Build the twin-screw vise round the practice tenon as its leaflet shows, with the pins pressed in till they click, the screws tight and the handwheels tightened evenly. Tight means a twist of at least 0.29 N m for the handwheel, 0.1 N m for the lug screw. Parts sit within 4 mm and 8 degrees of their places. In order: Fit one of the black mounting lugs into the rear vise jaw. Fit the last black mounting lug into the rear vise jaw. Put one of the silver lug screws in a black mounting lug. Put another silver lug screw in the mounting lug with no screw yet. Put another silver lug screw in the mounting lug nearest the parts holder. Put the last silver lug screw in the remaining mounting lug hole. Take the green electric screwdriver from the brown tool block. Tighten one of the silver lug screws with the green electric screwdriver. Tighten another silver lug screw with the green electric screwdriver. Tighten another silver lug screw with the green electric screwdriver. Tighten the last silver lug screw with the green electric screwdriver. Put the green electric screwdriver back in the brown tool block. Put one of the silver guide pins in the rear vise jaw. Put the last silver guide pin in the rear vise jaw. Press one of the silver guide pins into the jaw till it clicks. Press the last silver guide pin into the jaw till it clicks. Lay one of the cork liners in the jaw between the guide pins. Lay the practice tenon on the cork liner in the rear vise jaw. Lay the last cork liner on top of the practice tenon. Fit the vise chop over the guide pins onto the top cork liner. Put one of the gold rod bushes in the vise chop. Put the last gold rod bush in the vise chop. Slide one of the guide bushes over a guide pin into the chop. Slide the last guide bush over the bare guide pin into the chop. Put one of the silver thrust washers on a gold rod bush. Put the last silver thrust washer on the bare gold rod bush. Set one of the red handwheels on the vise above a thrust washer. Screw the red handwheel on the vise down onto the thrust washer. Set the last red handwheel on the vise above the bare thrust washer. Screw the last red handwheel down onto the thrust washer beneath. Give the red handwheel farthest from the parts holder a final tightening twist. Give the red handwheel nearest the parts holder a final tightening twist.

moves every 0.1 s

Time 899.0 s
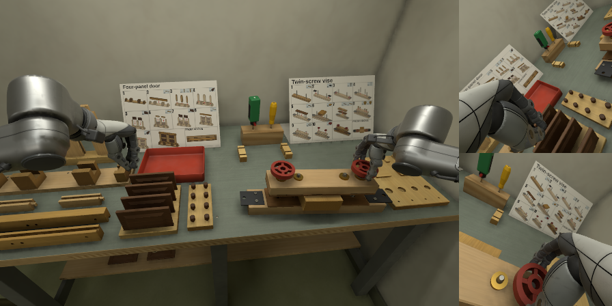C538 R597612380499600500519500598062t512511634i528588636m508591635r489547560e643556280 L433591359500600500468500405000t518455634i526445635m506447635r489455565e352552283 E499537

R502499499500508499500t504528495
R500499499500498500500t504529495
Rt504529496
hold
hold
hold
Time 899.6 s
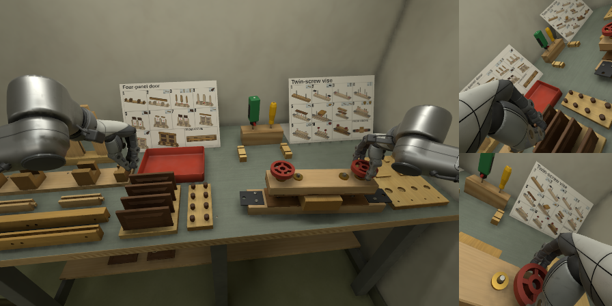C538 R597612380499600500518500598062t512511634i527588636m507591635r489547560e642556280 L433591359500600500468500405000t518455634i526445635m506447635r489455565e352552283 E499537

Rt502516499i498494499m500492499
R502499498t500502500i500499500m500499500
Rt500499500i500501500m500501500
hold
Ri499501500m500501500
Rt500499500
Rt499496500i499504500m500504500
Rt499492500i499509500m499508500r500498505
Rt499494500i498510500
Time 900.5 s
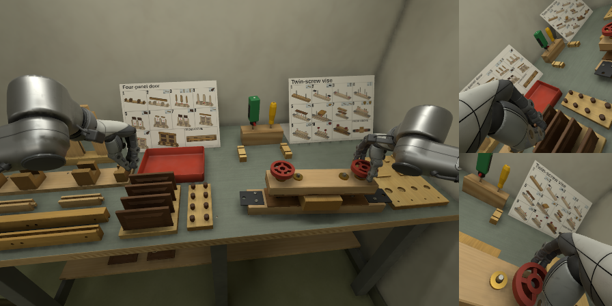C538 R597612380499600500519500598074t511505634i527595636m507597636r489546561e642556280 L433591359500600500468500405000t518455634i526445635m506447635r489455565e352552283 E499537

Rt500498500i499505500m500503500r500499506
Ri500500499m500499500r500499506
Rr500499505
Ri500499500r500499504
hold
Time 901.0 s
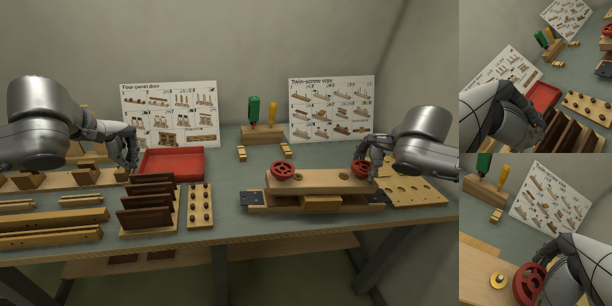C538 R597612380499600500519500598080t511503634i526599635m507599636r489544571e642556280 L433591359500600500468500405000t518455634i526445635m506447635r489455565e352552283 E499537

hold
R500491499t500498500i500502500m500502500
R500483499
R500476499m500501500
R499474498
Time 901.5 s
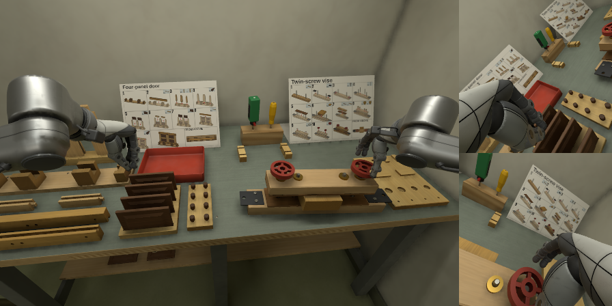C538 R598605380499600500519500598083t511501634i526601636m507601636r489544571e643553280 L433591359500600500468500405000t518455634i526445635m506447635r489455565e352552283 E499537

R493474495500498500500
R484475492500495500500
R472475489500490500500
R463476485500487500500
R458475483500485499500
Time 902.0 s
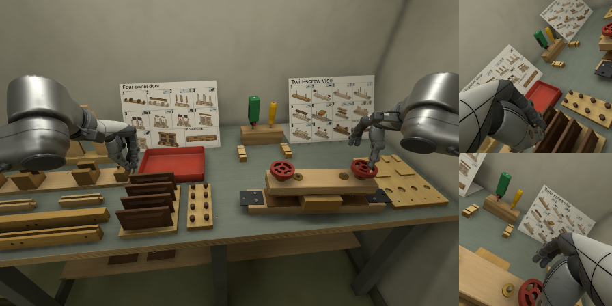C538 R585593375500600500504500600083t510501634i526601636m507601636r489544571e642548280 L433591359500600500468500405000t518455634i526445635m506447635r489455565e352552283 E499537

R456475482500484500500
R456474482500484500500e494490511
R457475482499485500500
R461477483499486500500
R464479485499487501500
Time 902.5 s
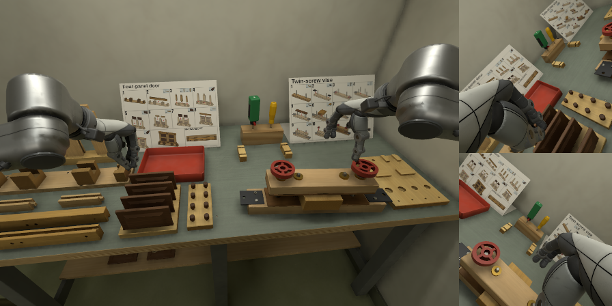C538 R565581367501600500478500598083t510501634i526601636m507601636r489544571e639543285 L433590359500600500468500405000t518455634i526445635m506447635r489455565e352551283 E499537

R469482487500489501500
R473484489500490500500
R479487491500492500500
R483489493500494501500
R491494495500497501500
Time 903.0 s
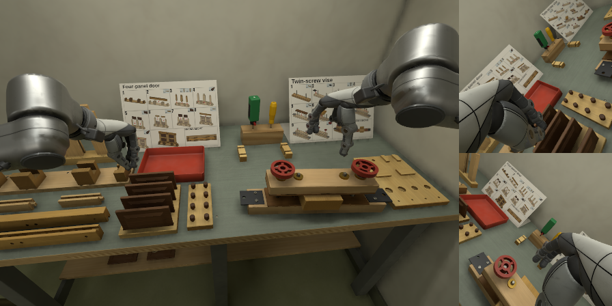C538 R553574363500600500464500593083t510501634i526601636m507601636r489544571e636542291 L433590359500600500468500405000t518455634i526445635m506447635r489455565e352551283 E499537

R497497497
hold
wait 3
R501500499
hold
hold
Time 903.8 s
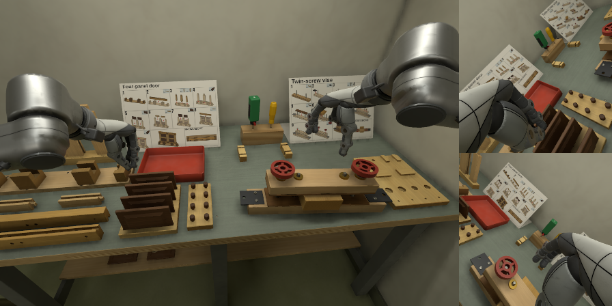C538 R553574362500600500464500593083t510501634i526601636m507601636r489544571e636542291 L433590359500600500468500405000t518455634i526445635m506447635r489455565e352551283 E499537

hold
Lt499500500i500499500m501497500
Lt498513502i501488502m501486502r500501503
Lt496525501i503471502m501474502r500501505
Lt495530500i501474500m500473500r500501505
Li498484499m499481499
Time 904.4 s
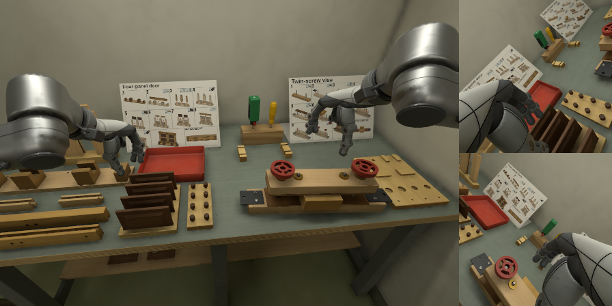C538 R553574362500600500464500593083t510501634i526601636m507601636r489544571e636542291 L433590359500600500468500405045t513481635i527419637m507420636r489456570e352551283 E499537

Li498490498m500488499r500500502
hold
hold
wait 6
L499499498
hold
